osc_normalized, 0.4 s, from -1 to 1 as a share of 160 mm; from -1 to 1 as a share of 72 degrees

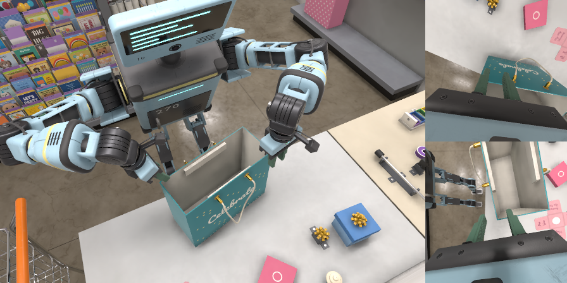R 438 -167 333, -9 37 -92, 97 25 1, 45. L 545 156 329, 0 0 -100, 24 -97 0, 29. Base. Camera 918 -173 1043, -57 21 -79, 41 91 -5

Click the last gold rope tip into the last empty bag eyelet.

done
